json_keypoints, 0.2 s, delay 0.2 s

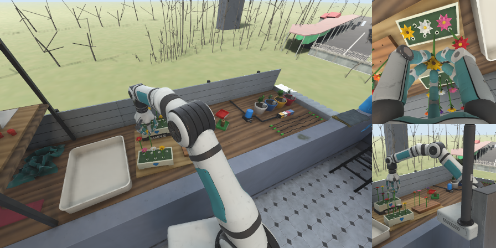R 645 297 281, 0 0 -100, 93 37 0, 30, tips 0 -23 146, 19 -6 146, 14 19 146, -13 18 146, -22 -7 146. Base. Camera 26 176 864, 73 -12 -67, -16 -99 0
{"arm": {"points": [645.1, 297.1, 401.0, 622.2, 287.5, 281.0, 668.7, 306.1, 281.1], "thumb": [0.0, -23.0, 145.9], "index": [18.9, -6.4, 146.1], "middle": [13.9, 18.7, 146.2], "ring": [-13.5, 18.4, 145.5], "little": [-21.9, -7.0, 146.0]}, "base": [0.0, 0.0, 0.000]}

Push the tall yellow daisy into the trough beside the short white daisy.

{"arm": {"points": [645.5, 308.7, 394.7, 629.6, 302.3, 274.7, 662.3, 315.5, 274.8], "thumb": [0.0, -15.1, 141.9], "index": [9.6, -3.5, 141.1], "middle": [6.2, 8.3, 140.3], "ring": [-7.6, 11.0, 140.7], "little": [-11.4, -3.9, 141.0]}}
